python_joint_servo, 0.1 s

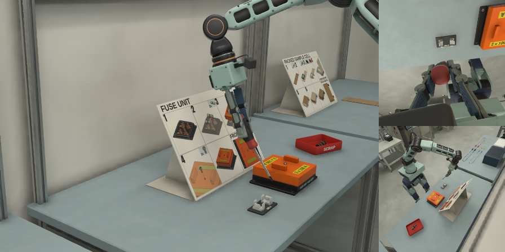R joints 4 43 39 81 -17 84 27, 469 186 233, -35 -4 -94, 15 -99 -1, 28. Torso joints 442. Base. Camera -148 1289 610, 56 -78 -29, -81 -59 2
arm.servo_j([0.069, 0.754, 0.675, 1.408, -0.303, 1.459, 0.475])
arm.gripper.move(0.028)
torso.move(0.442)
base.move(0.000, 0.000, 0.000)

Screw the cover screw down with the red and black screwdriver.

arm.servo_j([0.182, 0.607, 0.752, 1.600, -0.389, 1.310, 0.239])
arm.gripper.move(0.019)
torso.move(0.443)
